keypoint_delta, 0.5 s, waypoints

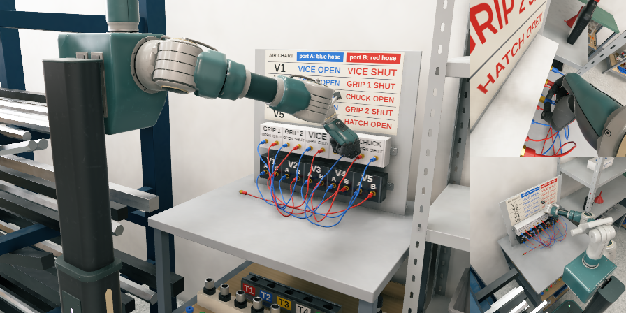R 362 375 1399, 7 96 28, 76 14 -64, 0, tips 17 35 106, 18 56 109, 6 45 63, -10 43 56, -22 42 51. Base. Camera 562, 0 26 97, 100 0 0

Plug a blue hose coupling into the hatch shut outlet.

R506498509500500501500500501t505523485i505478483m500500500r500500500l501499501 B500500499
